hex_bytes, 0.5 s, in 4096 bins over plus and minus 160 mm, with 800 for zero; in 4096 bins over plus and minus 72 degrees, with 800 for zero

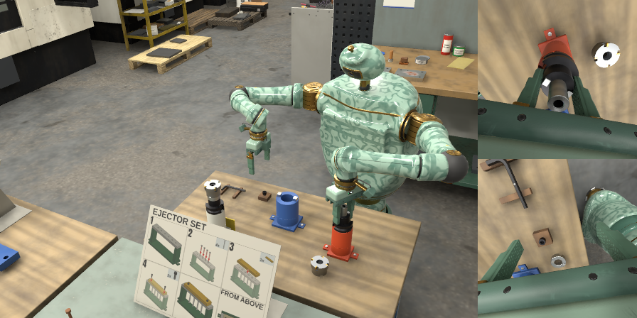R 26 916 1475, 0 100 0, 54 0 84, 110. L 273 887 1088, -1 100 -2, -87 -1 -50, 42. Base. Camera 1035, -3 52 86, 100 6 0

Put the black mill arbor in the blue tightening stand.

8008008008008008000007FD80766A80B7FF849B61800800800
